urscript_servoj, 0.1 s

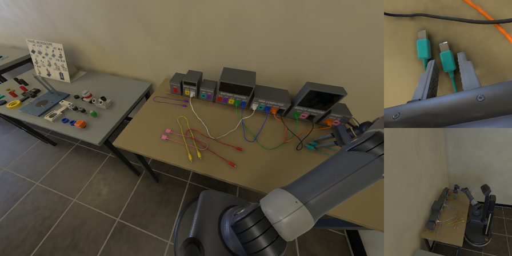R joints 43 69 30 22 102 -131, 539 -338 18, 0 50 -87, 100 -2 -1, 30. Torso joints 414. Base. Camera 12 175 593, 58 19 -79, 31 -95 0
servoj([0.7546, 1.1963, 0.5192, 0.3837, 1.7854, -2.2916])
rq_move(186)
set_torso([0.414])
set_base([0.000, 0.000, 0.0000])

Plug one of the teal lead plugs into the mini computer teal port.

servoj([0.7537, 1.1976, 0.5221, 0.3836, 1.7803, -2.2922])
